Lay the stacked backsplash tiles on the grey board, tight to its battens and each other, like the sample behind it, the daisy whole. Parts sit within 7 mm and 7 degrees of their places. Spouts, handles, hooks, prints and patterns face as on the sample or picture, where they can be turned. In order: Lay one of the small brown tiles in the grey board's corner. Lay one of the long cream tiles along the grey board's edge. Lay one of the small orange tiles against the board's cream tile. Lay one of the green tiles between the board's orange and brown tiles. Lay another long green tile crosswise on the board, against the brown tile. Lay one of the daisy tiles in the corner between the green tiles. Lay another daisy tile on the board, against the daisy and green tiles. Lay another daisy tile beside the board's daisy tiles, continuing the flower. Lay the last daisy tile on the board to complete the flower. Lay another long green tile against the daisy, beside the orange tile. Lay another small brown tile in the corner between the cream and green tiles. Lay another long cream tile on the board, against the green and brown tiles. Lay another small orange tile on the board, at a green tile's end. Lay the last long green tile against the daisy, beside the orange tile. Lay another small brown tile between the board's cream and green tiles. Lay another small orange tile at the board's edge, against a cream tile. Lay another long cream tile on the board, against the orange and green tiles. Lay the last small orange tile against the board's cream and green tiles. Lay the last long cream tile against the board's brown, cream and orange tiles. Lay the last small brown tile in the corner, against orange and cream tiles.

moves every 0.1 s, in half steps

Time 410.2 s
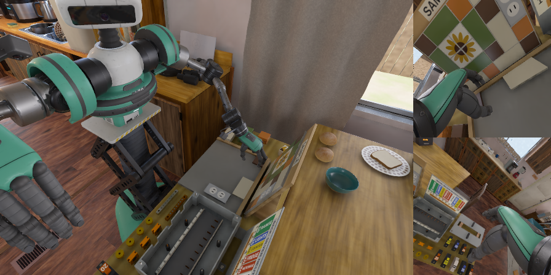C541 R441565292500600499585499448096t515488623i521606624m504606625r487607622l472604602e355567323 L549670412510599494417512554057t515489624i524417625m506417625r490460566l478461560e503614510

L552500602505500507500
L552500602505500507500
L554498601502502506500
L552498602502502506500
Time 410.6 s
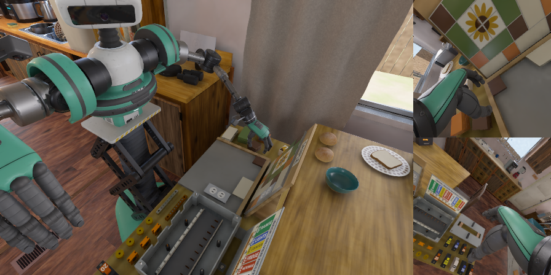C541 R441565292500600499585499448096t515488623i521606624m504606625r487607622l472604602e355567323 L559670434506600496417507555058t515489624i524417625m506417625r490460566l478461560e501604523

L552500602505500507500
L551502600505500507500
L550502598504502505500
L548504593504502505500
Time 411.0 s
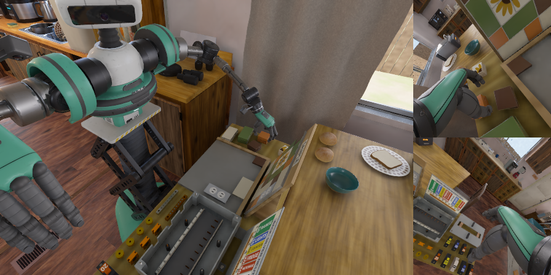C541 R441565292500600499585499448096t515488623i521606624m504606625r487607622l472604602e355567323 L569670455502600499417502556058t515489624i524417625m506417625r490460566l478461560e498596531

L537506571
L524506546501500502500
L509506522501500502500
hold
